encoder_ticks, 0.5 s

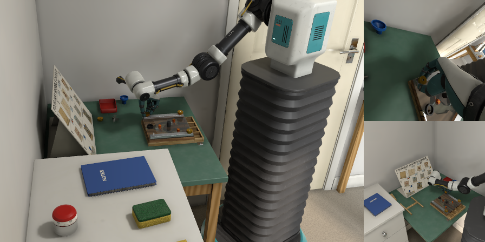R joints 34 13 47 -8 -114 148, 409 -417 65, 0 0 -100, -94 -35 0, 22, tips 16 27 125, 24 64 126, 6 64 125, -10 41 59, -22 40 54. Torso joints 452. Base. Camera 1337 1000 978, -55 -68 -49, -80 60 6
2435,2195,2584,1957,749,3732,22,16,27,125,24,64,126,6,64,125,-10,41,59,-22,40,54,452,0,0,2048

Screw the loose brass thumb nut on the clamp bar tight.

2173,2174,2950,1751,999,3098,27,15,25,125,24,68,126,6,67,125,-10,39,63,-22,40,57,452,0,0,2048
